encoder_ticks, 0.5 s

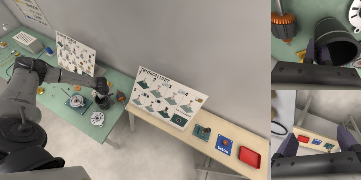R joints -22 46 25 118 52 -94 138, 326 -513 1109, 18 1 -98, -71 69 -13, 94. L joints 27 69 -74 94 -119 48 -77, 341 462 920, 2 -1 -100, -94 35 -2, 11. Torso joints 600. Base. Head 45 61. Camera 206 46 1731, 34 34 -88, 71 -71 0
1800,2573,2332,3387,2636,978,3617,94,2360,2829,1201,3119,690,2597,1170,11,600,0,0,2048,2561,2743

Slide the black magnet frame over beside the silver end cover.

1801,2572,2330,3387,2635,979,3617,94,2349,2852,1197,3130,699,2592,1160,0,600,0,0,2048,2560,2743
